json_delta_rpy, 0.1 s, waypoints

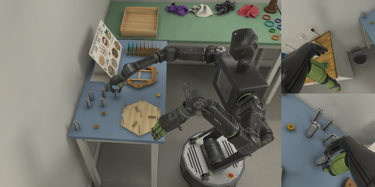R 716 -271 923, 1 0 -100, 95 -31 1, 24, tips 15 26 124, 24 65 125, 6 64 126, -10 40 66, -21 39 59. L 524 340 1287, -1 1 -100, -100 0 1, 96, tips 15 12 123, 21 -106 124, 4 -106 125, -13 -107 122, -28 -104 102. Base. Camera 712 924 2207, -9 -66 -75, -99 17 -3

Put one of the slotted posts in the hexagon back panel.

{"right": {"position": {"x": 0.0, "y": 0.0, "z": 10.0}, "rotation": {"roll": 0.5, "pitch": 0.1, "yaw": 0.3}, "grip": 0.22, "thumb": {"thumb_x": 0.0, "thumb_y": -1.0, "thumb_z": 0.0}, "index": {"index_x": 0.0, "index_y": -4.0, "index_z": 0.0}, "middle": {"middle_x": 0.0, "middle_y": 0.0, "middle_z": -1.0}, "ring": {"ring_x": -0.1, "ring_y": 0.1, "ring_z": -0.3}, "little": {"little_x": -0.6, "little_y": 0.3, "little_z": -0.4}}, "left": {"position": {"x": -0.6, "y": -0.2, "z": 0.2}, "rotation": {"roll": -0.3, "pitch": -0.4, "yaw": 0.1}}}
